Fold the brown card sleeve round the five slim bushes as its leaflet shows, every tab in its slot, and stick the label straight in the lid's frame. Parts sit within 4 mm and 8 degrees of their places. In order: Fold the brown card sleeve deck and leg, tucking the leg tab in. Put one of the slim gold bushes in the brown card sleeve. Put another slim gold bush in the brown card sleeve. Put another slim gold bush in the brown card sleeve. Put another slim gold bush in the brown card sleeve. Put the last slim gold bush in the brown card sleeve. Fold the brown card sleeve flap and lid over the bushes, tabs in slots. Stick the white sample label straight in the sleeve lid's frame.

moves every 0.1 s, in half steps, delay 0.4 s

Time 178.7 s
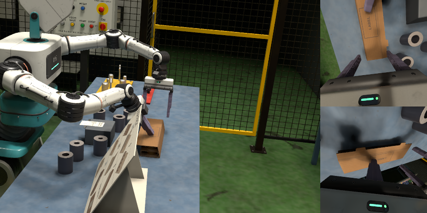C520 R509696684545581538507454589000e439638594 L512691725499599488400500508101e455616780

L504502501
hold
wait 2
L501512498e502500497
L500526500e501502498
L502538501500498500500
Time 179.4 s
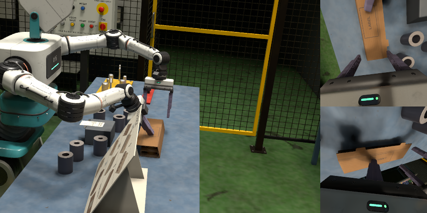C520 R509696684545580538507454589000e439638594 L512691725499599488400500508101e455616780

L504544501
L507542500
L508538499
L510544500
R507512497 L510544500
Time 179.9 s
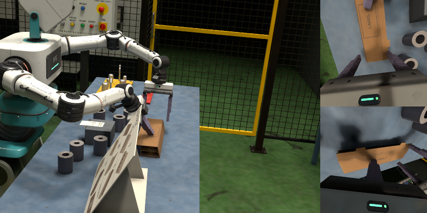C520 R509696684545580538507454589000e439638594 L512697725499599488400500507101e455617780

R510508497 L504534501
R512502496 L502522501
R510498500499498502500 L504496501
R511494498 L504484501
hold
